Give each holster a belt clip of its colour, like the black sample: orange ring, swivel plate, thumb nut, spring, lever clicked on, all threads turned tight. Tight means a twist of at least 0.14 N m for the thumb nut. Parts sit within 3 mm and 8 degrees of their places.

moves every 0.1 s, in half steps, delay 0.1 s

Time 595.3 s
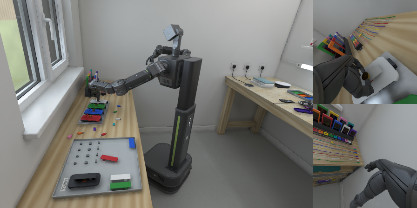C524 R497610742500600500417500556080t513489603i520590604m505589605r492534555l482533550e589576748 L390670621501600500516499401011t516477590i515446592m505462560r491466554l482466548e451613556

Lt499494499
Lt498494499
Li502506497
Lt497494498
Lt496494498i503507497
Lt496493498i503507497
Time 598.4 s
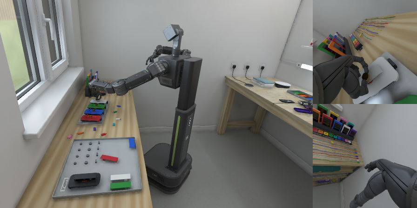C524 R497610742500600500417500556080t513489603i520590604m505589605r492534555l482533550e589576748 L390669621501600500516499401004t506473591i524451593m505462560r491466554l482466548e451613556

Lt498503500
Lt503503500i497496499
Lt509504500i492495499
Lt512503500i489496500
Lt509501500i492499500
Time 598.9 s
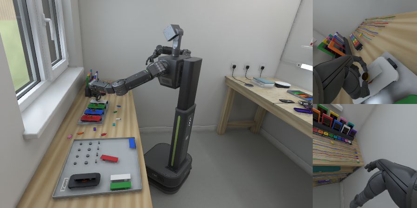C524 R497610742500600500417500556080t513489603i520590604m505589605r492534555l482533550e589576748 L390670621501600500516499401012t510478591i520444592m505462560r491466554l482466548e451613556

Lt505498499i497504499
Lt501494499i500508499
Lt500493498i501509498
Lt498494499
hold
Lt497494498i502506497
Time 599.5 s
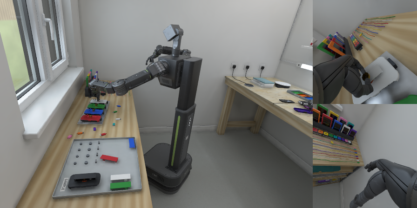C524 R497610742500600500417500556080t513489603i520590604m505589605r492534555l482533550e589576748 L390670621501600500516499401008t516476591i515448592m505463560r491466554l482466548e451613556

Lt497494498i503507497
Lt496494498i504507497
Lt496493498
Lt496492498i502508497
Li501508497
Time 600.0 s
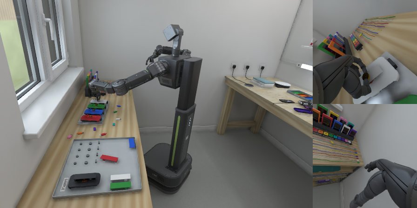C524 R497610742500600500417500556080t513489603i520590604m505589605r492534555l482533550e589576748 L390669621501600500516499401007t511475591i520449593m505462560r491466554l482466548e451613556

Lt499492498
Lt497499500i502501500
Lt496502500i503498500
Li503497500
Lt501503500i499496500
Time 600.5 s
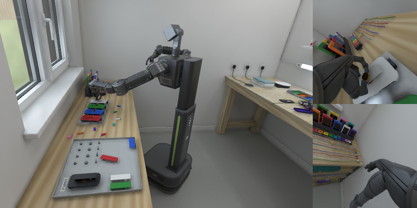C524 R497610742500600500417500556080t513489603i520590604m505589605r492534555l482533550e589576748 L390670621501600500516499401005t505474591i525450592m505462560r491466554l482466548e451613556

Lt507503500i494495500
Lt511503500i490496500
Lt510502500i491497500
Lt506499499i495502499
Lt502496499i499506499
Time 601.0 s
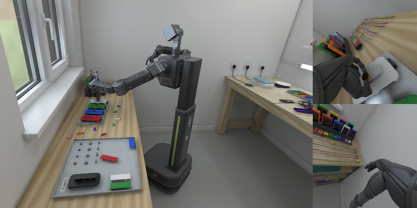C524 R497610742500600500417500556080t513489603i520590604m505589605r492534555l482533550e589576748 L390670621501600500516499401012t514478591i516444593m505462560r491466554l482466548e451613556

Lt501493498i501509498
Lt499494499i501508498
hold
Lt498494498i502506497
Lt497494498
Lt496494498i503507497
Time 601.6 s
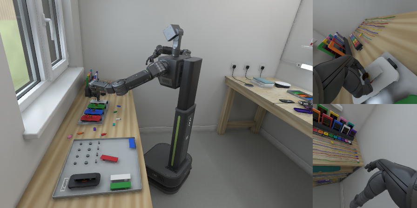C524 R497610742500600500417500556080t513489603i520590604m505589605r492534555l482533550e589576748 L390669621501600500516499401008t515475591i515448593m505462560r491466554l482466548e451613556

Lt496493498i503507497
Lt496493498i503508497
Lt497492498i502508497
Lt498492498
Lt497498500i502502500
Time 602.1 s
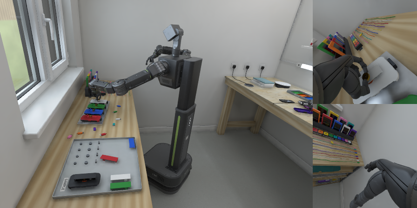C524 R497610742500600500417500556080t513489603i520590604m505589605r492534555l482533550e589576748 L390669621501600500516499401006t508474591i522450593m505462560r491466554l482466548e451613556

Lt496501500i502499500
Lt496503500i503497500
Lt499503500i501496499
Lt505503500i496495500
Lt510503500i491496500
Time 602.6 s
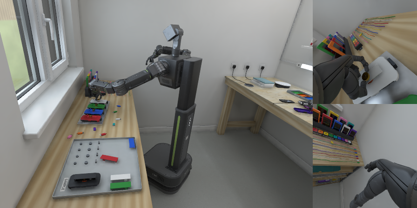C524 R496610742500600500417500556080t513489603i520590604m505589605r492534555l482533550e589576748 L390670621501600500516499401008t503475591i526448592m505462560r491466554l482466548e451613556

Lt512503500i490497500
Lt508501500i494500500
Lt504497499i498504499
Lt500494499i500508498
Lt500493499i501509498
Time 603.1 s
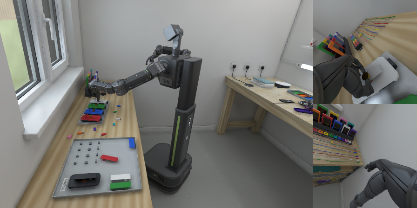C524 R497610742500600500417500556080t513489603i520590604m505589605r492534555l482533550e589576748 L390670621501600500516499401011t516478590i515445592m505462560r491466554l482466548e451613556

Lt498494499
L502500499
Lt497494498i502506497
Lt497494498i503507497
Lt496494498i503507497
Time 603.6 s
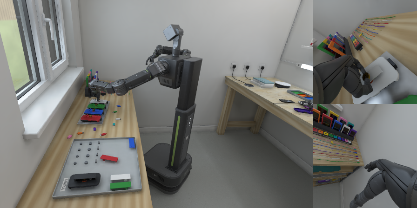C524 R497610742500600500417500556080t513489603i520590604m505589605r492534555l482533550e589576748 L390669621501600500516500401008t515475591i515448593m505462560r491466554l482466548e451613556

Lt496493498i503508497
Lt496492498i502508497
Li501508497
Lt499492498
Lt497500500i502500500
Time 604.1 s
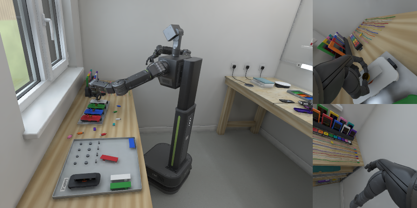C524 R497610742500600500417500556080t513489603i520590604m505589605r492534555l482533550e589576748 L390669621501600500516499401005t508474591i523450593m505462560r491466554l482466548e451613556

Lt496502500i503497500
Lt497503500
Lt502503500i498496500
Lt508503500i493495500
Lt511503500i489496500
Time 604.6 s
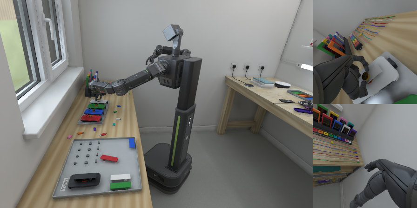C524 R496610742500600500417500556080t513489603i520590604m505589605r492534555l482533550e589576748 L390670621501600500516499401008t504476590i525448592m505462560r491466554l482466548e451613556

Lt510502500i492499500
Lt505499500i496503499
Lt502495499i500507498
Lt500493499i501508498
Lt499494498i501507498
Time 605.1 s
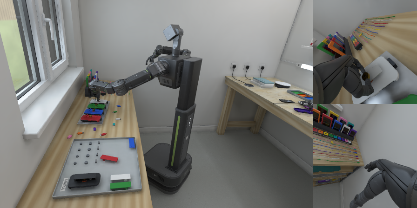C524 R497610742500600500417500556080t513489603i520590604m505589605r492534555l482533550e589576748 L390670621501600500516499401010t516477590i515447592m505462560r491466554l482466548e451613556

Lt498494498
Lt498494498
Lt497494498i503507497
Lt496494498
Lt496493498i504507497
Lt496492498i502508497
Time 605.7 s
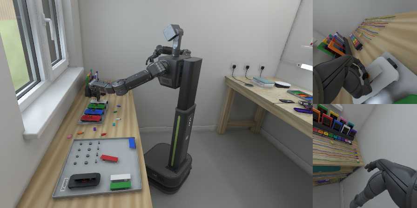C524 R497610742500600500417500556080t513489603i520590604m505589605r492534555l482533550e589576748 L390670621501600500516499401008t513475591i518448593m505462560r491466554l482466548e451613556

Lt497492498i501508497
Li500508497
Lt497499500i502502500
Lt496501500i503498500
Lt496502500i502497500
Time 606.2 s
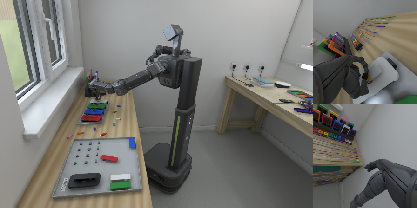C524 R497610742500600500417500556080t513489603i520590604m505589605r492534555l482533550e589576748 L390670621501600500516499401004t506473591i524451592m505462560r491466554l482466548e451613556

Lt500503500i500496499
Lt506504500i495495500
Lt511504500i491496500
Lt511502500i490497500
Lt507500499i494501499
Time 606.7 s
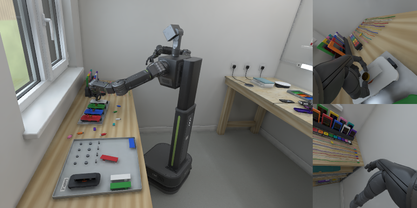C524 R497610742500600500417500556080t513489603i520590604m505589605r492534555l482533550e589576748 L390670621501600500516499401012t509478591i520445592m505462560r491466554l482466548e451613556

Lt503496499i498505499
Lt501493499i501509499
Lt498493499i501508498
hold
Li502506497
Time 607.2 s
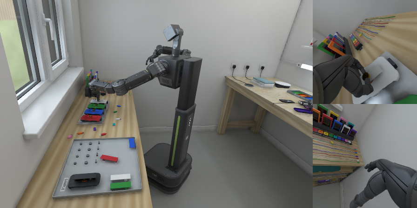C524 R497610742500600500417500556080t513489603i520590604m505589605r492534555l482533550e589576748 L390670621501600500516500401008t516476591i515448592m505463560r491466554l482466548e451613556

Lt498494498
Lt496494498i503507497
Lt496493498i503507497
Lt496493498i503508497
Lt497492498i502508497
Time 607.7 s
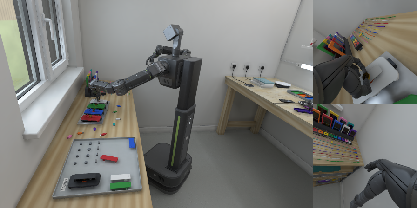C524 R497610742500600500417500556080t513489603i520590604m505589605r492534555l482533550e589576748 L390670621501600500516499401007t512475591i518448593m505462560r491466554l482466548e451613556

Lt498492498i501508497
Lt497498500i502503500
Lt496500500i502500500
Lt496502500i502497500
Lt498503500i501496499
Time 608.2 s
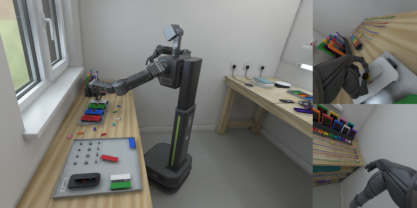C524 R497610742500600500417500556080t513489603i520590604m505589605r492534555l482533550e589576748 L390670621501600500516499401004t505474591i524451593m505462560r491466554l482466548e451613556

Lt504503500i498495500
Lt509504500i492495500
Lt512503500i490497500
Lt509501500
Lt505498499i497504499
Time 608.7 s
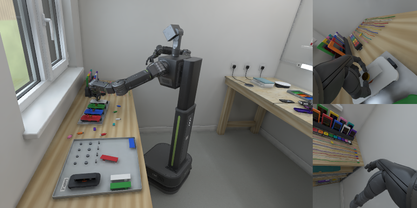C524 R497610742500600500417500556080t513489603i520590604m505589605r492534555l482533550e589576748 L390670621501600500516499401013t512478591i518444592m505462560r491466554l482466548e451613556

Lt501494499i500507499
Lt500493498i501509498
Lt498494499
hold
Lt497494498i502507497
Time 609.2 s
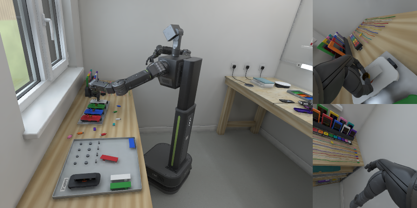C524 R497610742500600500417500556080t513489603i520590604m505589605r492534555l482533550e589576748 L390670621501600500516499401008t516476591i515448592m505462560r491466554l482466548e451613556

Lt497494498i503507497
Lt496494498i503507497
Lt496493498i503508497
Lt496492498
Li501508497
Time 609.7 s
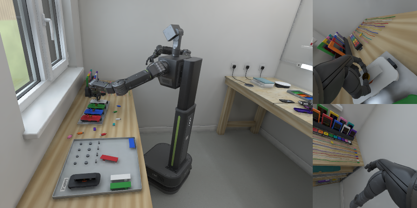C524 R497610742500600500417500556080t513489603i520590604m505589605r492534555l482533550e589576748 L390670621501600500516499401007t510475591i521449593m505462560r491466554l482466548e451613556

Lt499492498
Lt497499500i502501499
Lt496502500i503498500
Li502497500
Lt501503500i499496500
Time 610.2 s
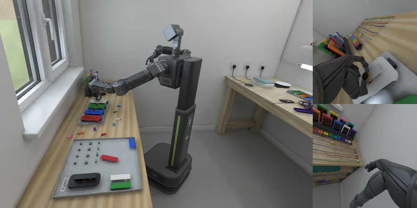C524 R497610742500600500417500556080t513489603i520590604m505589605r492534555l482533550e589576748 L390670621501600500516499401006t504474591i525449592m505462560r491466554l482466548e451613556

Lt507504500i494495500
Lt511504500i490496500
Lt510502500i491498500
Lt506499499i495502499
Lt502496499i499506499
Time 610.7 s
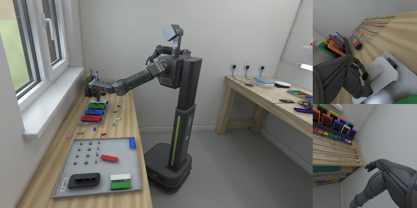C524 R497610742500600500417500556080t513489603i520590604m505589605r492534555l482533550e589576748 L390670621501600500516499401013t515479591i515444592m505462560r491466554l482466548e451613556

Lt500493499i501509498
Lt499494499
Lt498494499
Li502506497
Lt497494498
Lt496494498i503507497
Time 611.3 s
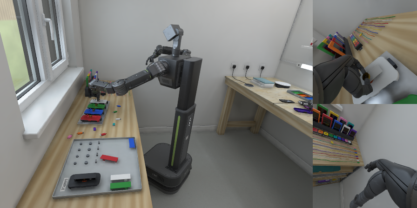C524 R497610742500600500417500556080t513489603i520590604m505589605r492534555l482533550e589576748 L390670621501600500516499401008t515475591i515447593m505462560r491466554l482466548e451613556

Lt496493498i503508497
Lt496492498i503508497
Lt497492498i502509497
hold
Lt497498500i502502499
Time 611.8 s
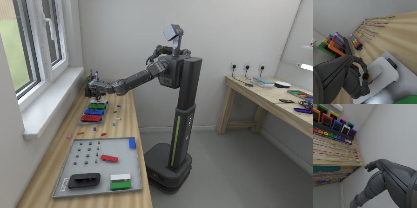C524 R497610742500600500417500556080t513489603i520590604m505589605r492534555l482533550e589576748 L390669621501600500516500401006t508474591i522449593m505462560r491466554l482466548e451613556

Lt496501500i502499499
Lt496502500i502497499
Lt499503500i501496500
Lt505503500i497495500
Lt510504500i492496500
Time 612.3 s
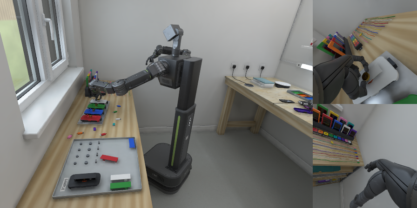C524 R496610742500600500417500556080t513489603i520590604m505589605r492534555l482533550e589576748 L390670621501600500516499401007t503475590i525448592m505462560r491466554l482466548e451613556

Lt512503500i490497500
Lt508501500i493500500
Lt503497499i497504499
Lt501494499i500508499
Lt500492498i501509498
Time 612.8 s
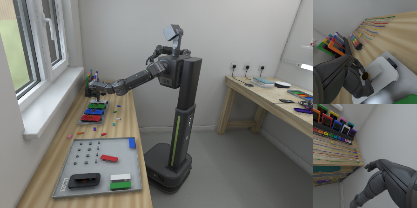C524 R497610742500600500417500556080t513489603i520590604m505589605r492534555l482533550e589576748 L390670621501600500516499401011t516478590i515445592m505462560r491466554l482466548e451613556

Lt498494499
hold
Lt497494498i502507497
Lt497494498i504507497
Lt496493498
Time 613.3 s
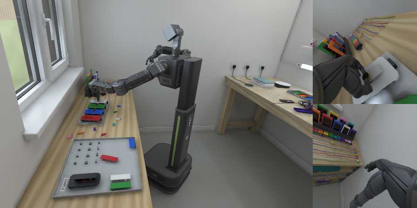C524 R497610742500600500417500556080t513489603i520590604m505589605r492534555l482533550e589576748 L390670621501600500516499401008t514476591i515447593m505462560r491466554l482466548e451613556

Lt496493498i503508497
Lt497492498i502508497
Lt498492498i501508497
Lt499492498i499508497
Lt497500500i502501499
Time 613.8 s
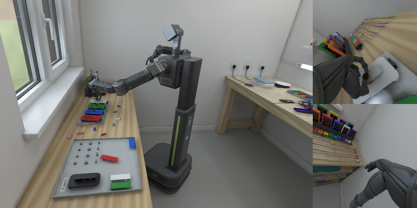C524 R497610742500600500417500556080t513489603i520590604m505589605r492534555l482533550e589576748 L390669621501600500516500401004t507473590i523450593m505462560r491466554l482466548e451613556

Lt496502500i503497500
Lt497503500
Lt502503500i498495500
Lt508504500i493495500
Lt511503500i489496500
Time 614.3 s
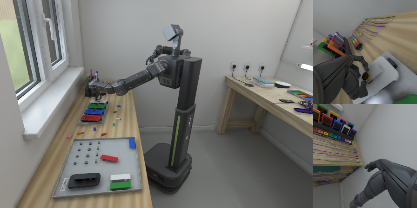C524 R496610742500600500417500556080t513489603i520590604m505589605r492534555l482533550e589576748 L390670621501600500516499401009t505476590i524446592m505462560r491466554l482466548e451613556

Lt510502500i492499500
Lt506499500i496503499
Lt502495499i500507498
Lt500492499i501509498
Lt498493498
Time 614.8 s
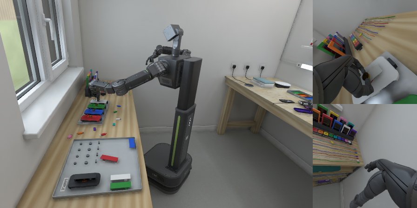C524 R497610742500600500417500556080t513489603i520590604m505589605r492534555l482533550e589576748 L390670621501600500516499401009t516476590i515447592m505462560r491466554l482466548e451613556

hold
Lt498494498i502507497
Lt497494498i503507497
Lt496494498
Lt496493498i503508497
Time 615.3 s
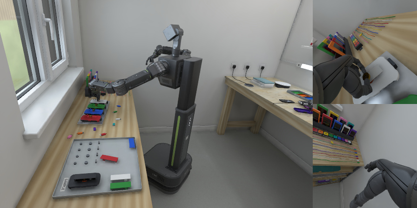C524 R497610742500600500417500556080t513489603i520590604m505589605r492534555l482533550e589576748 L390669621501600500516500401008t513476591i517448593m505462560r491466554l482466548e451613556

Lt496492498
Lt497492498i501508497
Lt499492498i500508497
Lt497498500i502502499
Lt496501500i503499500
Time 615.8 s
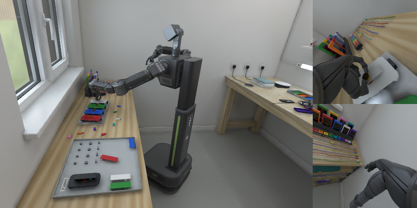C524 R497610742500600500417500556080t513489603i520590604m505589605r492534555l482533550e589576748 L390669621501600500516500401004t506473591i523451593m505462560r491466554l482466548e451613556

Lt497502500i503497500
Lt500503500i500496500
Lt506504500i495495500
Lt510504500i490496500
Lt511503500i491497500
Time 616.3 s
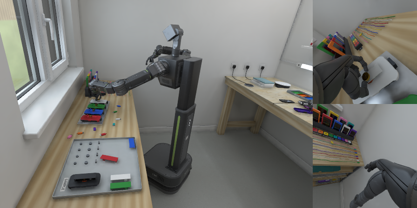C524 R497610742500600500417500556080t513489603i520590604m505589605r492534555l482533550e589576748 L390670621501600500516499401010t507477591i522445593m505462560r491466554l482466548e451613556

Lt507500500i495501499
Lt503496499i499505498
Lt500493499i500509498
Lt499493498i501508498
hold
L502500499t498494498
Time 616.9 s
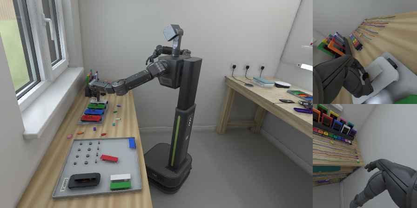C524 R497610742500600500417500556080t513489603i520590604m505589605r492534555l482533550e589576748 L390670621501600500516500401009t516476591i515447592m505463560r491466554l482466548e451613556

Lt497494498i502507497
Lt496493498i503507497
Lt496493498i504508497
Lt496492498
Lt497492498i501508497
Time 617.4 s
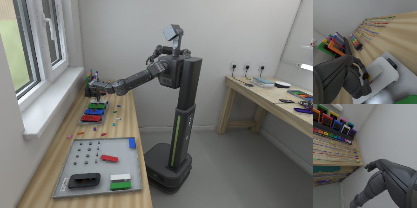C524 R497610742500600500417500556080t513489603i520590604m505589605r492534555l482533550e589576748 L390670621501600500516500401008t511475591i519448592m505462560r491466554l482466548e451613556

Lt498492498i500508497
Lt497498500i502502500
Lt497501500i503500500
Lt496503500i502497500
Lt499503500i502496500
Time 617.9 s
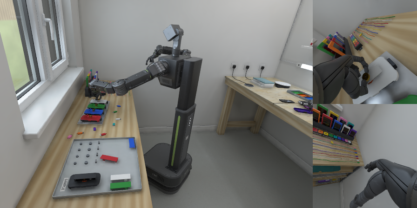C524 R497610742500600500417500556080t513489603i520590604m505589605r492534555l482533550e589576748 L390670621501600500516499401004t505473591i524451592m505462560r491466554l482466548e451613556

Lt503503500i497495500
Lt509503500i492495500
Lt511503500i489497500
Lt509501500i493500500
Lt505498499i497504499
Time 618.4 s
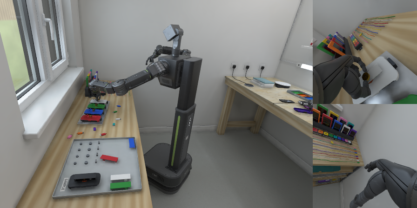C524 R497610742500600500417500556080t513489603i520590604m505589605r492534555l482533550e589576748 L390670621501600500516499401012t512478591i518444592m505462560r491466554l482466548e451613556

Lt501494499i500507499
Lt500493498i501509498
Lt498494499
hold
Lt497494498i502507497
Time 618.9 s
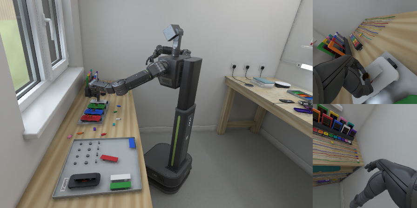C524 R497610742500600500417500556080t513489603i520590604m505589605r492534555l482533550e589576748 L390670621501600500516499401009t516476591i515448593m505463560r491466554l482466548e451613556

Lt497493498i503507497
Lt496493498i503507497
Lt496492498i503508497
Lt497492498
Lt498492498i502508497
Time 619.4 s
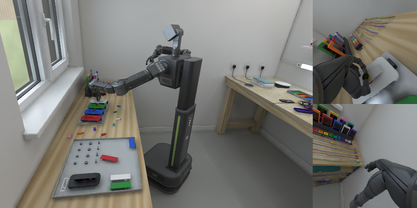C524 R497610742500600500417500556080t513489603i520590604m505589605r492534555l482533550e589576748 L390670621501600499516499401006t510475591i520449593m505462560r491466554l482466548e451613556

Lt499492498
Lt497499500i502501500
Lt496502500i502497500
Lt497503500i502496500
Lt501503500i499496500
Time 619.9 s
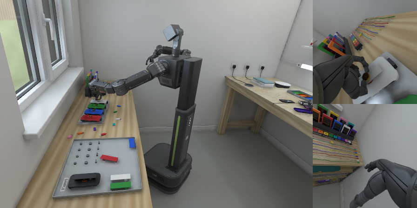C524 R497610742500600500417500556080t513489603i520590604m505589605r492534555l482533550e589576748 L390670621501600499516499401005t504474591i525450592m505462560r491466554l482466548e451613556

Lt507504500i494495500
Lt511503500i490496500
Lt510502500i491497500
Lt506499499i495502499
Lt502496499i499506499
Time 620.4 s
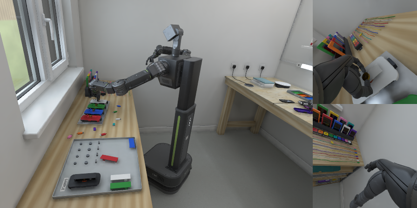C524 R497610742500600500417500556080t513489603i520590604m505589605r492534555l482533550e589576748 L390670621501600500516499401013t515478591i515444592m505462560r491466554l482466548e451613556

Lt501493498i501509498
Lt499494499i501508498
hold
Lt498494498i502506498
Lt497494498
